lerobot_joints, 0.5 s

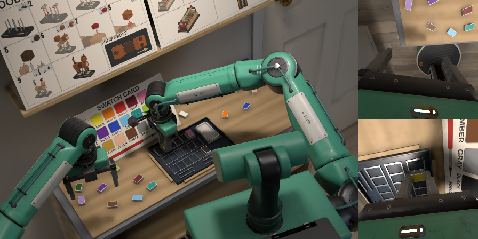R joints 113 0 -117 76 -60 72 141, 607 88 32, -1 0 -100, 97 25 -1, 29. L joints 107 72 -77 126 113 -110 59, 401 341 167, 0 0 -100, 0 -100 0, 110. Torso joints 439. Base. Camera -605 333 1331, 70 -17 -70, -32 -95 -8
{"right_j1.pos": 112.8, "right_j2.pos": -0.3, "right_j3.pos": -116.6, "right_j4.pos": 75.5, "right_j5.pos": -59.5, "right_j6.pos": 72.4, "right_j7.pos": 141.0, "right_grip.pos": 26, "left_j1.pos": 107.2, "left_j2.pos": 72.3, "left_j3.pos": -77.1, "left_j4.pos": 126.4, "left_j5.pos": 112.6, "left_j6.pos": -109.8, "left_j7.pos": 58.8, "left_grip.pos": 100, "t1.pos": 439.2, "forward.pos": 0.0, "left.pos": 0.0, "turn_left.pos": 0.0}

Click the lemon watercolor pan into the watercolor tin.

{"right_j1.pos": 112.0, "right_j2.pos": -0.5, "right_j3.pos": -117.1, "right_j4.pos": 75.3, "right_j5.pos": -60.0, "right_j6.pos": 71.7, "right_j7.pos": 141.0, "right_grip.pos": 16, "left_j1.pos": 107.0, "left_j2.pos": 72.2, "left_j3.pos": -77.2, "left_j4.pos": 126.1, "left_j5.pos": 112.5, "left_j6.pos": -109.8, "left_j7.pos": 58.6, "left_grip.pos": 100, "t1.pos": 438.8, "forward.pos": 0.1, "left.pos": -0.2, "turn_left.pos": 0.0}
